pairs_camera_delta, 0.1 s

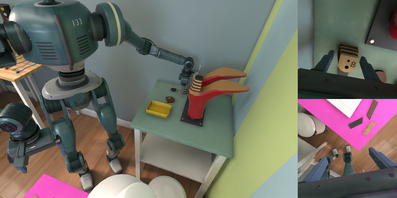R -353 208 562, -3 77 64, -84 32 -43, 110. L 249 -71 1193, -3 76 65, -35 60 -72, 69. Base. Camera 731, 3 -77 -64

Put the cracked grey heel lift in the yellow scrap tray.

R: position x=+0 y=+0 z=+0 | L: position x=+2 y=-36 z=-30 rotation rx=+0.0 ry=+0.0 rz=+0.0 grip=+4 | base forward=+0 left=+0 turn_left=+0.0
